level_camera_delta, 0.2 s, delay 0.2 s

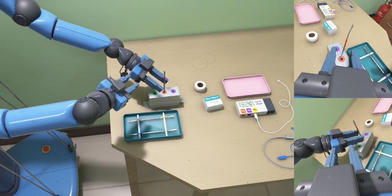R -68 761 630, 50 39 77, 71 32 -63, 30. L 42 859 703, 79 46 -40, -45 0 -89, 34. Camera 967, -1 80 60, 100 2 0

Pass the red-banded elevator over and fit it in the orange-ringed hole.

R500500500500500500500 L450473524500500501500
